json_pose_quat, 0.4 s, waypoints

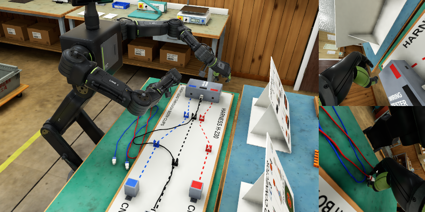R 282 105 19, -8 29 -95, -97 -24 0, 7, tips 15 32 124, 15 63 126, 6 43 74, -10 40 66, -21 39 60. L 614 284 128, 1 52 -85, -100 1 0, 19, tips 15 -23 124, 16 -71 125, 6 -44 74, -10 -40 66, -22 -39 60. Base. Camera 723 -1133 884, -26 79 -56, 95 32 2
{"right": {"position": [0.282, 0.105, 0.019], "rotation": [0.092, -0.777, 0.611, 0.121], "gripper": 0.007, "thumb": [0.015, 0.032, 0.124], "index": [0.015, 0.063, 0.126], "middle": [0.006, 0.043, 0.074], "ring": [-0.010, 0.040, 0.066], "little": [-0.021, 0.039, 0.060]}, "left": {"position": [0.614, 0.284, 0.128], "rotation": [0.194, -0.677, 0.684, 0.191], "gripper": 0.019, "thumb": [0.015, -0.023, 0.124], "index": [0.016, -0.071, 0.125], "middle": [0.006, -0.044, 0.074], "ring": [-0.010, -0.040, 0.066], "little": [-0.022, -0.039, 0.060]}, "base": [0.000, 0.000, 0.000]}

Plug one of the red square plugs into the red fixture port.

{"right": {"position": [0.281, 0.105, 0.026], "rotation": [0.093, -0.777, 0.611, 0.121], "gripper": 0.000, "thumb": [0.015, 0.040, 0.123], "index": [0.017, 0.052, 0.124], "middle": [0.006, 0.043, 0.073], "ring": [-0.010, 0.040, 0.065], "little": [-0.021, 0.039, 0.059]}}
